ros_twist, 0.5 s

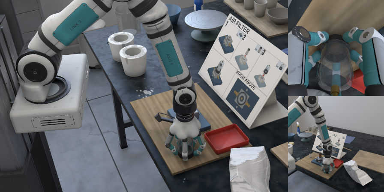R 484 -12 831, 0 0 -100, 99 15 0, 53, tips 0 -35 146, 32 -10 146, 20 28 147, -20 29 147, -34 -11 146. Camera 385 -1021 1825, -2 80 -59, 100 -3 -8

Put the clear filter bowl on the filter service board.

twist: {linear: {x: 0.000, y: 0.000, z: 0.062}, angular: {x: 0.00, y: 0.00, z: -0.26}}
gripper: {position: 0.067}
thumb: {thumb_x: 0.000, thumb_y: -0.015, thumb_z: 0.001}
index: {index_x: 0.016, index_y: -0.006, index_z: 0.001}
middle: {middle_x: 0.010, middle_y: 0.016, middle_z: 0.000}
ring: {ring_x: -0.010, ring_y: 0.011, ring_z: 0.000}
little: {little_x: -0.014, little_y: -0.005, little_z: 0.001}
